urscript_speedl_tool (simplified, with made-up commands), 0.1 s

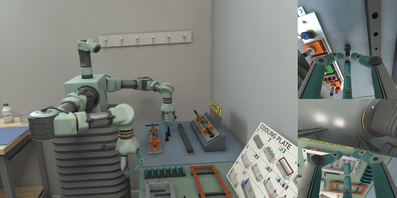R -108 517 868, 0 100 0, 29 0 96, 30, tips 0 -22 147, 20 12 147, -20 12 147. L 99 566 1510, -1 100 0, 96 1 29, 20, tips 0 19 147, 16 -9 146, -15 -9 146. Base. Camera 1502, -1 25 97, 100 6 0

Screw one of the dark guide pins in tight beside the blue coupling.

right: speedl(in_tool([0.000, 0.000, 0.000, 0.00, 0.00, 0.00]), a=5)
right: rq_move(202)
right: set_thumb([0.000, 0.000, 0.000])
right: set_index([0.000, 0.000, 0.000])
right: set_middle([0.000, 0.000, 0.000])
left: speedl(in_tool([-0.009, 0.013, 0.080, -0.09, -0.05, 0.07]), a=5)
left: rq_move(212)
left: set_thumb([0.000, 0.000, 0.000])
left: set_index([0.000, 0.000, 0.000])
left: set_middle([0.000, 0.000, 0.000])
set_base([0.000, 0.000, 0.00])
